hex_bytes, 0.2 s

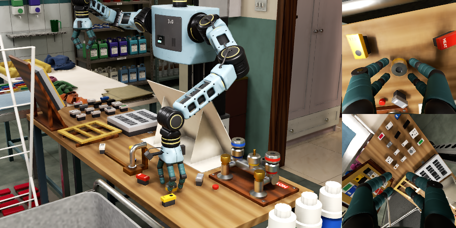R -415 329 2089, 0 100 0, 99 0 -16, 27, tips 19 -22 131, 19 22 131, -19 22 131, -19 -22 131. L -4 653 1297, 0 100 0, -44 0 90, 40, tips 19 28 131, 19 -28 131, -19 -27 131, -19 28 131. Base. Camera 684, 0 31 95, 100 1 0

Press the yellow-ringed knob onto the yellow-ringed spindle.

7FD7FD801800800800C178008008008008008008008008008008008007FE80084D800800800A4D800800800800800800800800800800800800800800800
